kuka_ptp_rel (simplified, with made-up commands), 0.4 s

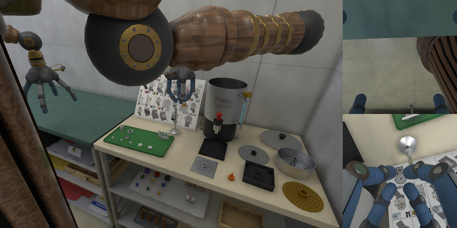R joints 43 92 -94 115 90 -85 42, 609 -140 216, 0 -1 -100, 87 49 0, 23, tips 0 -21 179, 21 0 179, 0 21 179, -21 0 179. L joints 102 108 -107 142 -93 65 -9, 355 475 188, 1 0 -100, 68 -74 0, 195, tips 0 110 179, 110 0 179, 0 -110 179, -110 0 179. Torso joints 364. Base. Camera -147 -403 548, 82 34 -46, 39 -92 2

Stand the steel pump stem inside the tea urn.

R: PTP_REL {A1 -2.27, A2 -1.07, A3 -0.62, A4 -1.59, A5 -0.72, A6 0.26, A7 0.40}
L: PTP_REL {A1 -0.03, A2 -0.04, A3 -0.07, A4 0.07, A5 -0.14, A6 0.00, A7 0.12}
